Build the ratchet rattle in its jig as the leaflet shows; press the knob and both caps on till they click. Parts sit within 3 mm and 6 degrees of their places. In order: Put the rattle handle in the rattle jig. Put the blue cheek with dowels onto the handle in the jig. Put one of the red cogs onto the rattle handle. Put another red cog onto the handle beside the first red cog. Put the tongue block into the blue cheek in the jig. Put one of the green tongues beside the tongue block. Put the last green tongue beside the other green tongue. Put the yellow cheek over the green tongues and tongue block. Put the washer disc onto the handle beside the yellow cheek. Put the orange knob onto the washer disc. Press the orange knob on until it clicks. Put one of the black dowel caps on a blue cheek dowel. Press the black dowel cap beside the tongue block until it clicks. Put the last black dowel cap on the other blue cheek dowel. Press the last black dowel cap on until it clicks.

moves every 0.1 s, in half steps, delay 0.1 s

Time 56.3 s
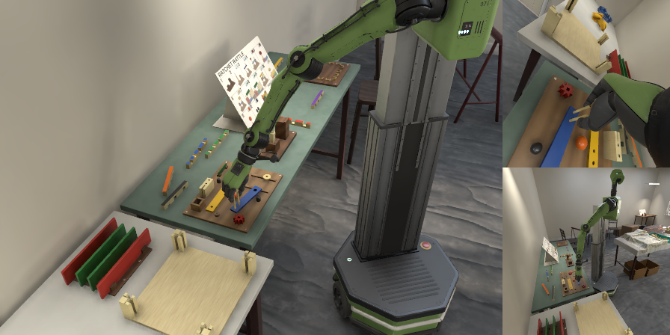C537 R480771559487598516437504422014t515526624i515564625m507543574r490540565e540666592

Rt501512498i501490498m500500497r500500497
Rt501511498i501490498m500500497r500500497
Rm500500497
Rm500500497r500500497
R499500498
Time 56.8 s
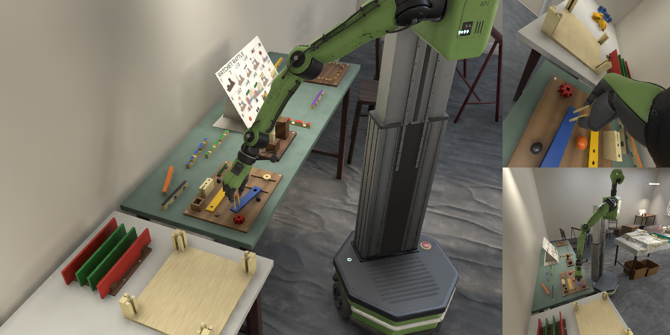C537 R480771559487598516437504422013t515527624i515565626m507544569r490540561e540666592

R499488498m500500497r500501497
R499474498503500498500
R501458495503502498500m500500497r500501498
R505448485504506500500
R521458457503516505500m500501498r500501498
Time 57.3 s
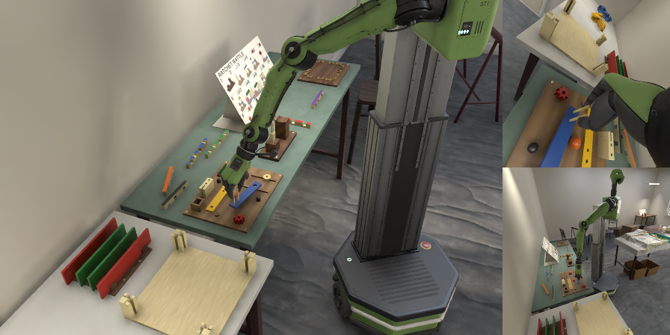C537 R480764559488598518436506423013t515527624i515565626m507544565r490542557e535658594

R536474432498524513500
R545476424494526518500
R550470428492528519500
R552462439492528519500
R554454446490526518500
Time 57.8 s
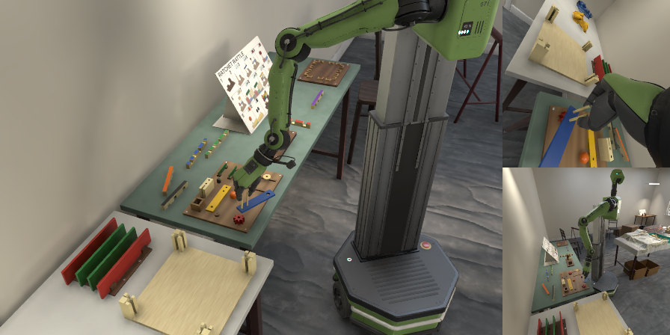C537 R488756543480596518422496437013t515527624i515565626m507545564r490542556e530650590

R557444454490524518500
R558438460489524521500
R557434470489526521500
R557430478488524519500
R548436487490520518500
